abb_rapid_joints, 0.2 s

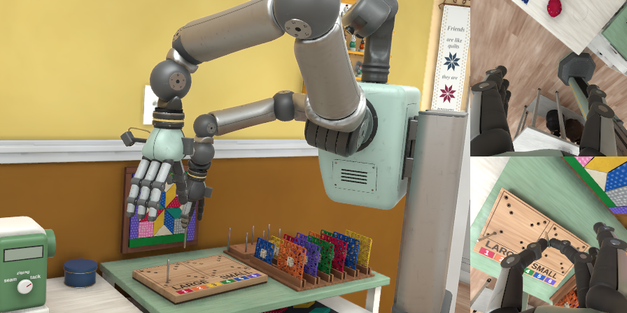R joints 91 28 -106 85 -71 -8 -135, 620 -170 169, 19 -5 -98, 21 -97 9, 1, tips 0 -10 145, 23 78 145, 0 8 146, -23 78 145. L joints 12 124 -7 130 -71 29 -141, 341 445 383, 0 0 -100, 0 -100 0, 126, tips 0 76 145, 23 -74 147, 0 -74 147, -23 -74 147. Torso joints 826. Base. Camera -209 1371 635, 40 -91 -14, -91 -41 8
T_ROB_R: MoveAbsJ [91.4,27.6,-106.4,85.0,-70.9,-8.4,-135.3], vmax, fine, tool0;
T_ROB_R: g_MoveTo 1.0;
T_ROB_R: Set_thumb [0.0,-10.4,144.5];
T_ROB_R: Set_index [23.0,78.0,144.9];
T_ROB_R: Set_middle [0.0,8.4,146.4];
T_ROB_R: Set_ring [-23.0,77.9,145.2];
T_ROB_L: MoveAbsJ [11.8,124.4,-7.3,129.6,-71.4,29.3,-141.4], vmax, fine, tool0;
T_ROB_L: g_MoveTo 126.1;
T_ROB_L: Set_thumb [0.0,75.7,144.9];
T_ROB_L: Set_index [23.0,-74.1,146.5];
T_ROB_L: Set_middle [0.0,-74.1,146.5];
T_ROB_L: Set_ring [-23.0,-74.1,146.5];
Set_torso [826.5];
Set_base [0.0,0.0,0.0];

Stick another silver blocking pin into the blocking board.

T_ROB_R: MoveAbsJ [90.3,19.7,-106.3,76.7,-69.7,-7.0,-138.2], vmax, fine, tool0;
T_ROB_R: g_MoveTo 0.0;
T_ROB_R: Set_thumb [0.0,-3.6,141.6];
T_ROB_R: Set_index [23.0,77.6,145.1];
T_ROB_R: Set_middle [0.0,-4.5,140.6];
T_ROB_R: Set_ring [-23.0,78.3,145.0];
T_ROB_L: MoveAbsJ [11.9,124.4,-7.4,129.6,-71.4,29.3,-141.4], vmax, fine, tool0;
